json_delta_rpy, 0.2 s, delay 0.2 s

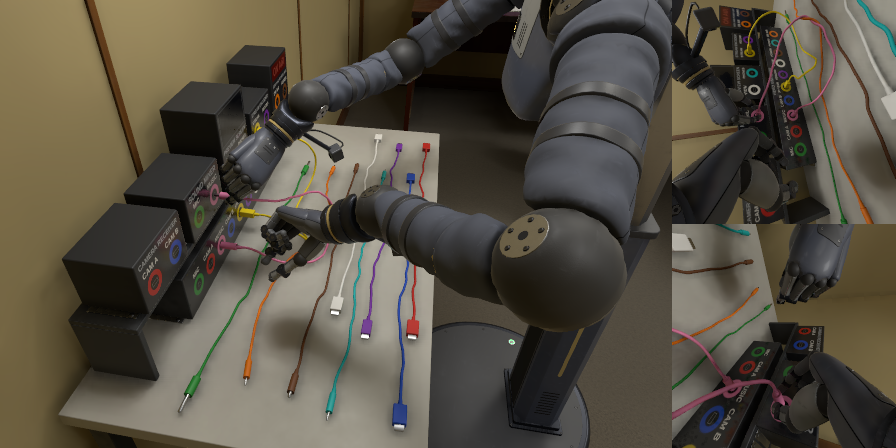R 594 139 166, 70 -2 -71, 2 100 -1, 6, tips 14 31 124, 17 59 126, 7 45 63, -10 43 56, -22 42 51. L 476 284 139, 62 42 -66, -56 83 0, 12, tips 15 -27 124, 15 -66 126, 7 -43 74, -10 -40 66, -21 -39 60. Base. Camera 265 830 673, 15 -77 -61, -98 -19 0

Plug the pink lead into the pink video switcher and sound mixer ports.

{"right": {"position": {"x": -8.7, "y": -1.4, "z": -0.4}, "rotation": {"roll": 0.2, "pitch": -1.7, "yaw": 0.3}, "grip": 0.12, "thumb": {"thumb_x": -1.0, "thumb_y": 1.9, "thumb_z": -0.2}, "index": {"index_x": -1.0, "index_y": -0.4, "index_z": -0.2}, "middle": {"middle_x": -1.0, "middle_y": -0.5, "middle_z": 3.8}, "ring": {"ring_x": 0.0, "ring_y": -1.1, "ring_z": 1.7}, "little": {"little_x": 1.0, "little_y": -1.0, "little_z": 4.0}}}
